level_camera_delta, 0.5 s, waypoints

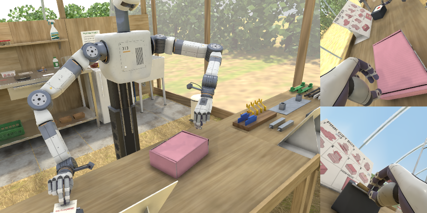R -372 582 620, 24 47 -85, 12 -88 -45, 0, tips 15 42 123, 24 54 124, 6 54 125, -10 40 62, -21 39 56. L 165 508 1015, 0 100 0, 47 0 88, 21, tips 15 -29 124, 24 -65 125, 6 -65 125, -10 -40 66, -22 -39 60. Base. Camera 669, -2 36 93, 100 7 0

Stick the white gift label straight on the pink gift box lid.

R497430520500500500501t501508497i499497499m500495498r500501495l500500497 L500499501500500500499t500500500i500500500m500500500r500499500l501500499 B500500500
